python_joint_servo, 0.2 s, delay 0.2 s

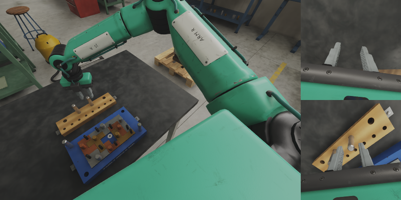R joints 105 8 -117 84 -71 67 88, 607 32 99, 0 1 -100, -34 -94 -1, 34. L joints 88 64 -86 111 -91 92 -43, 535 349 148, 1 0 -100, -100 0 -1, 45. Torso joints 648. Base. Camera 120 -36 571, 52 -31 -79, -50 -86 0
right.servo_j([1.833, 0.136, -2.042, 1.460, -1.244, 1.172, 1.541])
right.gripper.move(0.034)
left.servo_j([1.541, 1.126, -1.505, 1.942, -1.580, 1.605, -0.753])
left.gripper.move(0.045)
torso.move(0.648)
base.move(0.000, 0.000, 0.000)

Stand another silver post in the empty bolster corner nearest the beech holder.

right.servo_j([1.806, 0.129, -2.058, 1.452, -1.264, 1.149, 1.546])
right.gripper.move(0.026)
base.move(0.000, 0.000, -0.001)
